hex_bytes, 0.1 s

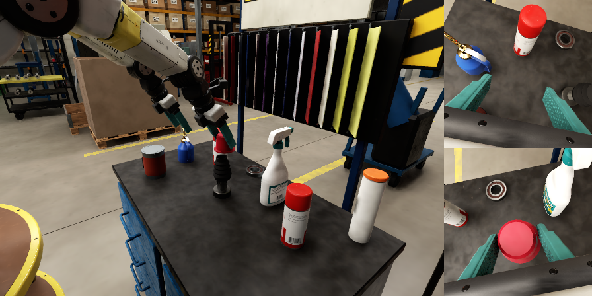R 8 289 742, 40 87 30, 61 0 -79, 62. L -160 288 897, 40 87 30, 60 -1 -80, 86. Camera 514, 0 39 92, 100 1 0

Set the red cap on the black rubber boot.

7DB7A88688018087F585B800800800800800800389
